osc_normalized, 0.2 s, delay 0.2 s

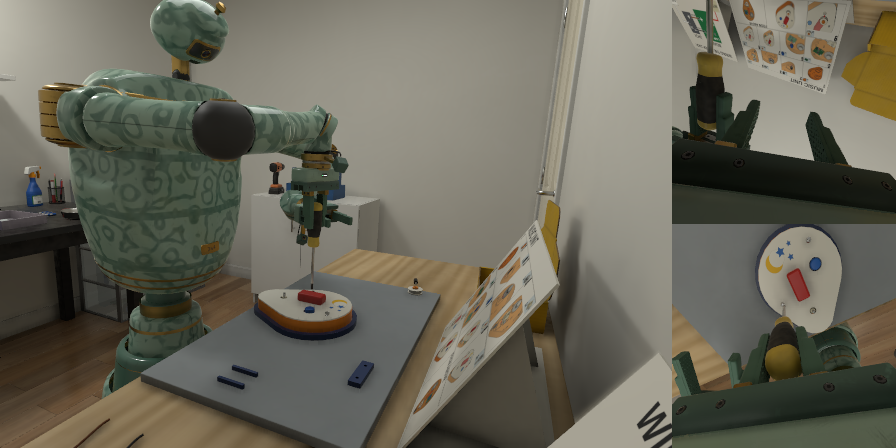R 397 65 982, 1 -1 -100, -24 -97 1, 29. L 406 171 968, 87 -49 -6, 49 87 0, 56. Base. Camera 795 -705 1150, -40 90 -19, 91 42 4

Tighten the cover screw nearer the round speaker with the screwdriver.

[0.003, 0.004, -0.001, 0.000, 0.003, 0.679, 0.66, 0.000, 0.000, 0.000, 0.000, 0.000, 0.000, -0.02, 0.000, 0.000, 0.000]
